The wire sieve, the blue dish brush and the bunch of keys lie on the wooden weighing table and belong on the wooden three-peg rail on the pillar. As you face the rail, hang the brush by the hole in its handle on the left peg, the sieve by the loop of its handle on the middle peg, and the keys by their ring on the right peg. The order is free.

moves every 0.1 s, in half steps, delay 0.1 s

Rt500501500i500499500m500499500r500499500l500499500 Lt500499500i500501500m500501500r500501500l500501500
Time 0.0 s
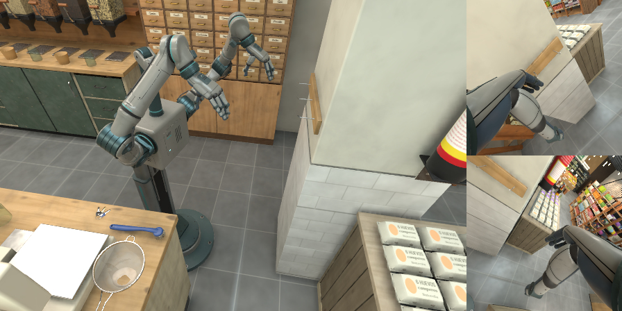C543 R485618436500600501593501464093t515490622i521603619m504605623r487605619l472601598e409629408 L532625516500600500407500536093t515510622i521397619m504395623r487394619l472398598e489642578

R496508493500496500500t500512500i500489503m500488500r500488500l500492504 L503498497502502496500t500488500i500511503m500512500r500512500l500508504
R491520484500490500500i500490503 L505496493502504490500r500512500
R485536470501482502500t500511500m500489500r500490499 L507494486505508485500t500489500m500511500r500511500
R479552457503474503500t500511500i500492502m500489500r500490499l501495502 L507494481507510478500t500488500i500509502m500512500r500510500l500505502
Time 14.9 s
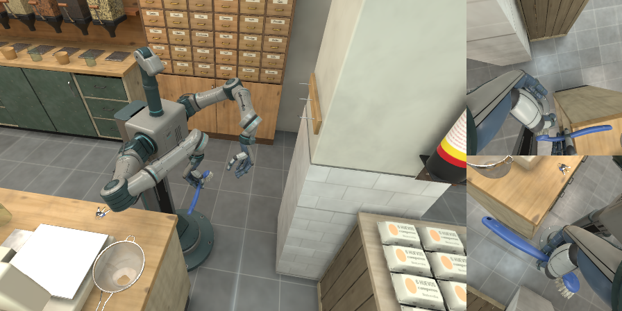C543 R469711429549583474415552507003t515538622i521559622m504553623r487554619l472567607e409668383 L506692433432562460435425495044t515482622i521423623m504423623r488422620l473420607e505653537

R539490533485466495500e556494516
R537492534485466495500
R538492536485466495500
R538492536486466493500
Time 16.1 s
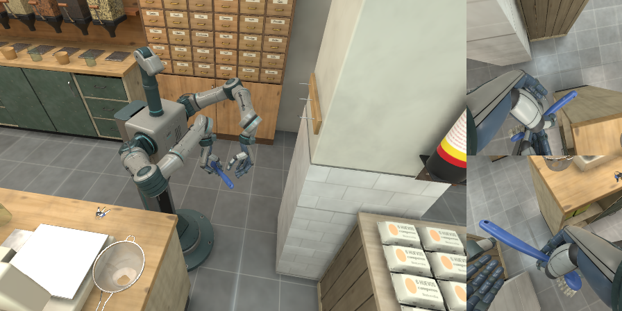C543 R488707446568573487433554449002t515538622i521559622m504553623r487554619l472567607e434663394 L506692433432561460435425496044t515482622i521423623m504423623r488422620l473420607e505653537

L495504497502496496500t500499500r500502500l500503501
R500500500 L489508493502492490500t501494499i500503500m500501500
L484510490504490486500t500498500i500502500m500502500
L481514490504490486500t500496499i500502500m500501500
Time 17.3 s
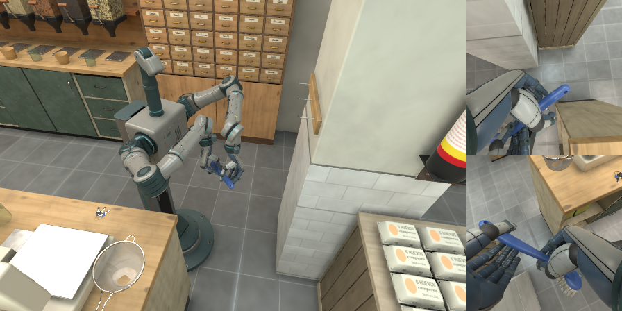C543 R488707446568573487433554449002t515538622i521559622m504553623r487554619l472567607e433663393 L499701427447573456425436485039t515479622i521425623m504424623r488424620l473423607e501648532

hold
Lt500496500i500505500m500504500r500506500l500505501
hold
Li500505500m500504500r500506500l500505500
Lt500497500i500505500m500504500r500506500
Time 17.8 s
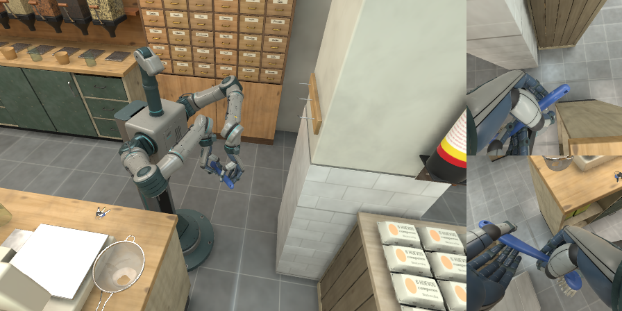C543 R488707446568573488433554449002t515538622i521559622m504553623r487554619l472567607e433663393 L499701427447573456425436485033t515477622i521429623m504427623r488428620l473427608e502648532

Lt500497500i500505500m500504500r500506500l499503500
Lt500497500i500505500m500504500r500507500l499506500
Lt500496500i500505499m500504500r500507500l500506500
Lt500496500i500505499m500504500r500507500l500506500
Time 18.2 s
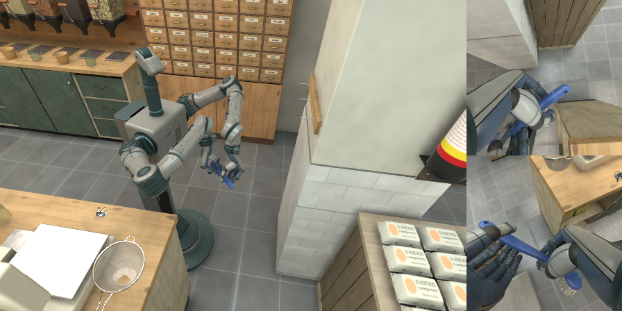C543 R488707446568573488433554449002t515538622i521559622m504553623r487554619l472567607e433663393 L499701427447573456425436485025t515473622i521435623m504432623r488436620l472431608e502648532

Rt503509497m500497499 Lt500496500i500504499m500504500r500507499l500505500
Lt500496500i500501500m500504500r500507499l500504500
Lt500496500m500504500r500506500l500505500
Lt500501500m500504500r500500499l500504500
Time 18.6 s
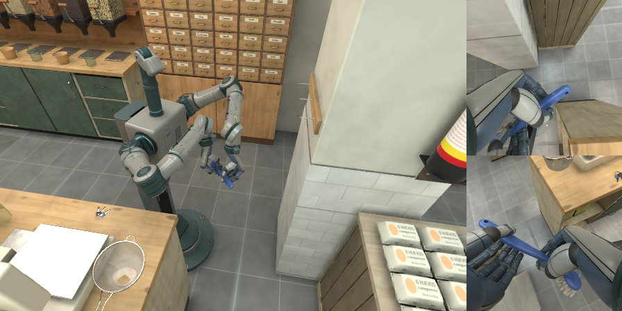C543 R488707446568573488433554449002t516538622i521558622m504552623r487554619l472567607e433663393 L499701427447573456425436485016t515469622i521440622m504437623r487444620l472438608e502648532

Li500501500m500504500r500500499l500505500
Li500497501m500504501l500505499
Lm500504500
Lm500505500
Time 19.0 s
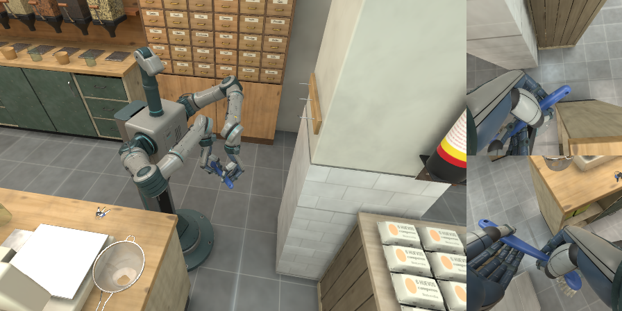C543 R488707446568573487433554449001t516539622i521558622m504552623r487554619l472567607e433663393 L499701427447572456425436485015t515470622i521439622m504442623r487443619l472444607e502648532

Lt500497500i500501500m500502500l500499500
Lt500492498i500504499m500501499
Lt501487496i500506498m500502498
Rt500509497 Li500505499m500504498r501501500
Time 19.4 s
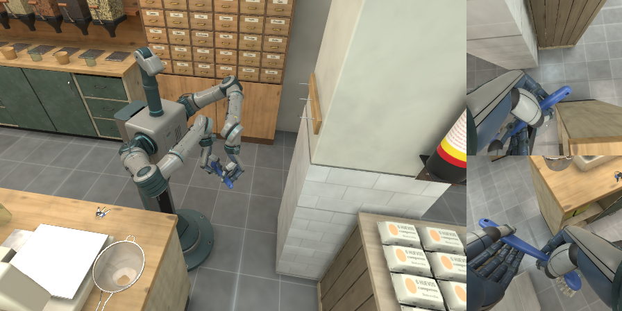C543 R488707446568573487433554449001t516539622i521558622m504552622r487554619l472567607e433663393 L499701427447572456425436485013t515470622i521438623m504444624r487444619l472445607e502648532

Lt501491497m500506497r501503499
Li500503500
Lt500492498i500504499m501507497l500501500
Lt500491498
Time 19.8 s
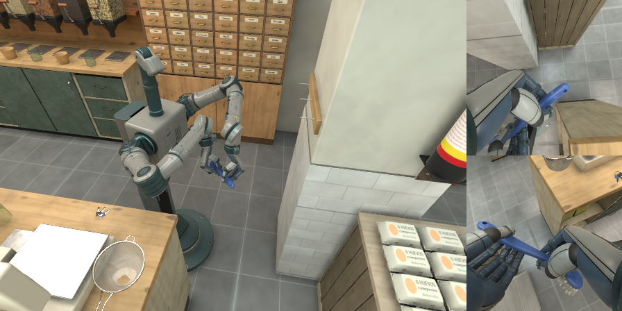C543 R488707446568573488433554449001t515539622i521558622m504552622r487554619l472567607e433663393 L499701427447573456425436485009t516466621i521442622m504443623r488443620l472445607e502648532

Ll500501500
Lt500493498i500502499m500505498r500502499
Lt500498499i500501500m500501500r500501500
Lt500503500i500498501m500497501r500498500l500499500
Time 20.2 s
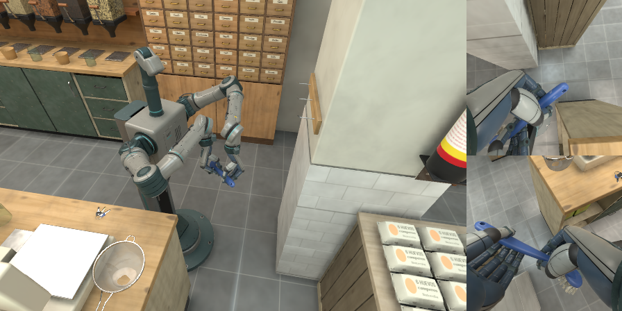C543 R488707446568573488433554449000t515539622i521558622m504552623r487554619l472567607e433663393 L499701427447572456425436485006t515465621i521443621m505446622r488444619l472445607e502648532

Lt500505500i500496501m500495500r500496500l499497500
Lt500506500i500494501m500493500r500494500l499495500
Lt500504500i500493501m500491500r500492500l500493501
Lt500501500l499491501
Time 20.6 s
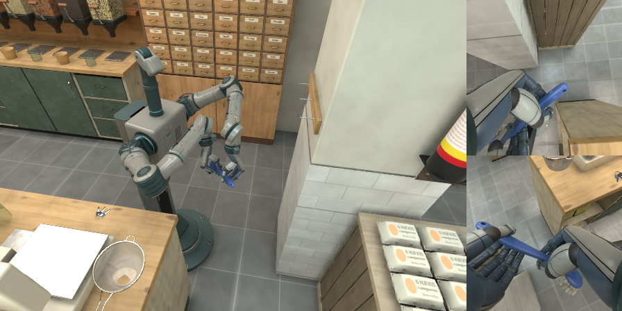C543 R488707446568573488433554449000t515539622i521558622m504552622r487554619l472567607e433663393 L499701427447572456425436485015t515470621i521440622m505441623r488440619l472442607e502648532

Ll500493500
Ll501496500
L503494503t500499501l501498500
L507490505
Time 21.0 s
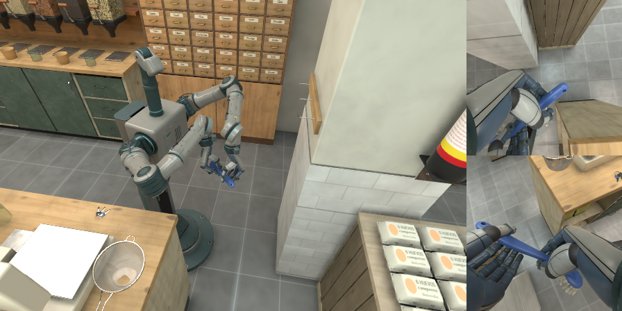C543 R488707446568573488433554449000t515539622i521558622m504552622r487554619l472567607e433663393 L499701427447572456425436485022t515471621i521435623m505434623r488434619l472433608e502648532

hold
L501498502
R500500500t503508497i500496499m500497498
hold
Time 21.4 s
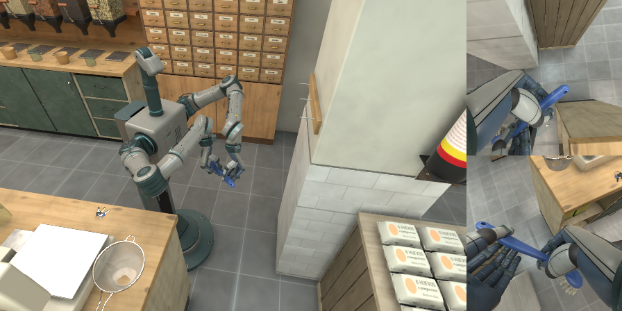C543 R488707446568573488433554449000t515539622i521558622m504552622r487554619l472567607e433663393 L500700428447572456425436485021t515471622i521435623m505434623r488434619l472432608e501648533

hold
L501498502502496499500
L500498503500494497500
L500496503500494497500
